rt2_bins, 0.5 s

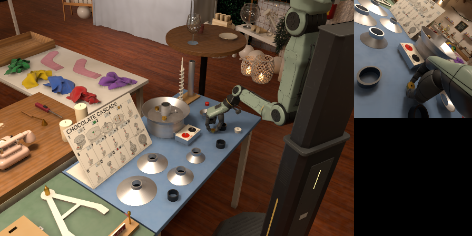R 444 98 31, 0 0 -100, 51 86 0, 9, tips 19 37 149, 21 76 150, 8 53 79, -13 49 71. Base. Camera -770 996 1113, 73 -40 -56, -46 -89 3

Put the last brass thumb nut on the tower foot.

0 158 151 184 127 128 70 255 128 128 128 128 128 128 128 129 127 128 129 126 128 128 128
